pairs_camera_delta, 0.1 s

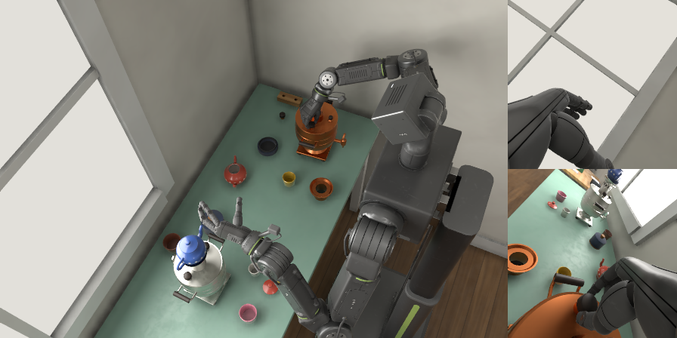R 219 -170 1889, 10 54 83, -80 55 -26, 13, tips 12 21 104, 13 55 105, 5 38 58, -8 35 52, -18 33 46. L -84 87 1273, -28 -81 52, 94 -11 32, 81, tips 13 10 103, 18 -89 104, 3 -90 105, -11 -90 102, -24 -88 86. Base. Camera 1748, -9 -53 -84

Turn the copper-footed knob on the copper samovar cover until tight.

R: position x=+0 y=+0 z=+0 rotation rx=+0.1 ry=+0.1 rz=+0.0 grip=+6 thumb thumb_x=-2 thumb_y=-4 thumb_z=+0 index index_x=+1 index_y=+4 index_z=+0 middle middle_x=+0 middle_y=+0 middle_z=-1 ring ring_x=+0 ring_y=+0 ring_z=+0 little little_x=+0 little_y=+0 little_z=+0 | L: position x=+0 y=+0 z=+0
